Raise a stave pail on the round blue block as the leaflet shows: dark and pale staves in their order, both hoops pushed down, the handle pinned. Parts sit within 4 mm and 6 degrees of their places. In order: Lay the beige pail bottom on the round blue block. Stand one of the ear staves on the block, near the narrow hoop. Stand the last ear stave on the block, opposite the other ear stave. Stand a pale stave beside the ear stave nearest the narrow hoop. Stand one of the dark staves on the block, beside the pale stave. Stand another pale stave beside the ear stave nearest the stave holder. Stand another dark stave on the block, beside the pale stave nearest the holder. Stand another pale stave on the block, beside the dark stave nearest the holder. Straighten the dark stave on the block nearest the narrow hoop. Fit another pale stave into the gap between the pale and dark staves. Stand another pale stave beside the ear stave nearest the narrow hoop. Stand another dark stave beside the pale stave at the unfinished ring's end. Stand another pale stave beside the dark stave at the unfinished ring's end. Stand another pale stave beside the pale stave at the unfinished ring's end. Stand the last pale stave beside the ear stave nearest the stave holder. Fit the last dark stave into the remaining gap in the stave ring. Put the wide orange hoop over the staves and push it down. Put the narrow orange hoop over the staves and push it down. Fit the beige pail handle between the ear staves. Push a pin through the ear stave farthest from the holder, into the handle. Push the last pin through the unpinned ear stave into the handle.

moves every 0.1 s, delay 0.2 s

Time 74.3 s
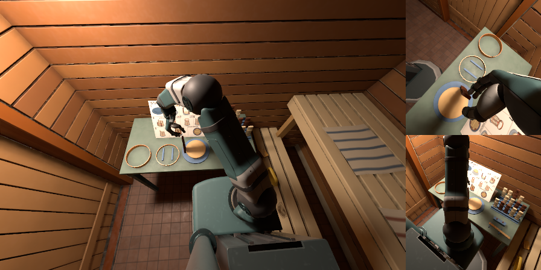C558 R470671361564576492424565500030t515525624i524569625m507569625e503559315 E496558

R531501527500547496500
R534501528501550496500
R535500527501551495500
R536500527501551495500
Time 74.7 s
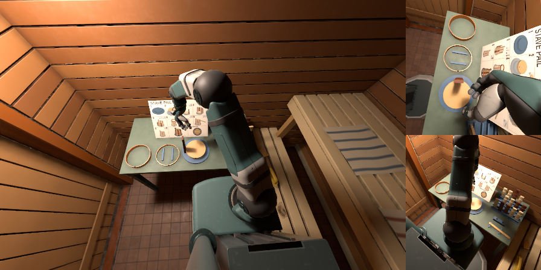C558 R481669369552573456440568543030t515525624i524570625m507570625e509559320 E496558

R536500526501551495500
R535500525501550495500
R535500524501550495500
R535500523500549494500
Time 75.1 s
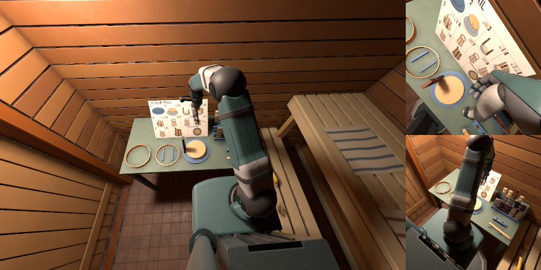C558 R495669380511571431493570571030t515525624i524570625m507570625e520561327 E496558

R535500523500548494500
R534500522500547494500
R534500521500547494500
R533499521500546493500
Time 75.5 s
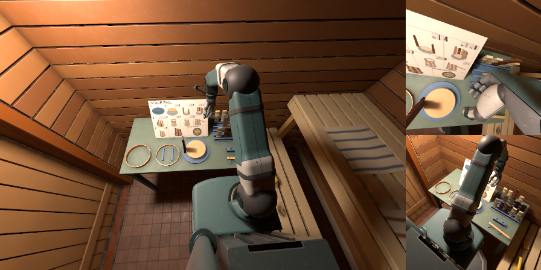C558 R509669391467573440549568555030t515525624i524570625m507570625e530563331 E496558

R532500520499546493500
R531500520499545493500
R530499520500544493500
R530499521500544493500
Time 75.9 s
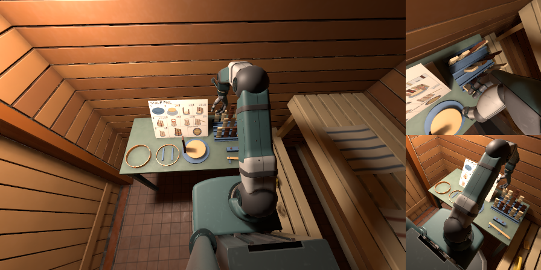C558 R524669402442577473579561507030t515525624i524570625m507570625e538565334 E496558

R529500521499543492500
R528500521498543492500
R528500521498543492500
R528499522499542492500
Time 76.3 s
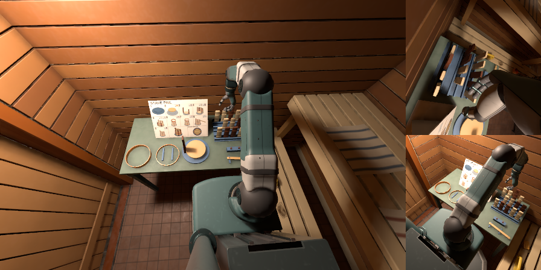C558 R537669413446584510572552454030t515525624i524570625m507570625e543569337 E496558

R528499523499542492500
R527501523498541492500
R524509520498535493500
R518516516499528494500
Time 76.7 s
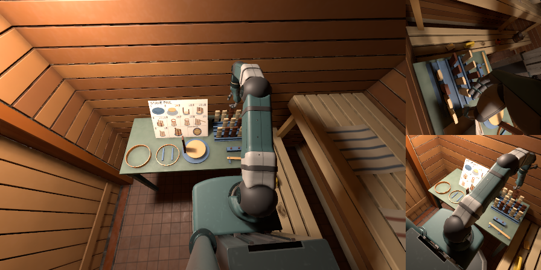C558 R551669424473589535535543417030t515525624i524570625m507570625e548579343 E496558

R510519510500517496500
R504518504
R501511501500501500500
hold
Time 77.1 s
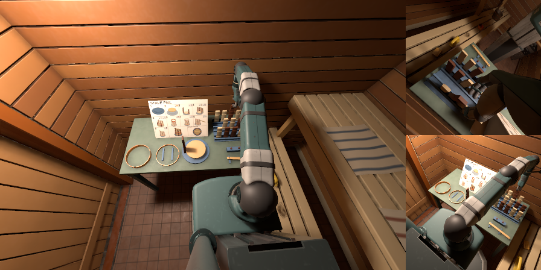C558 R558676430493592540507540409030t515525624i524570625m507570625e550596348 E496558

hold
hold
hold
R500510500
R500520500
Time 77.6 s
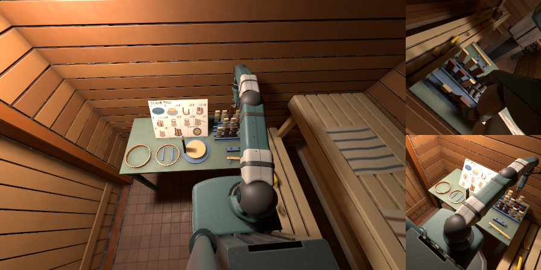C558 R559677430493592540507540409030t515525624i524570625m507570625e550599348 E496558

R500523500
R500521500
R500512500
hold
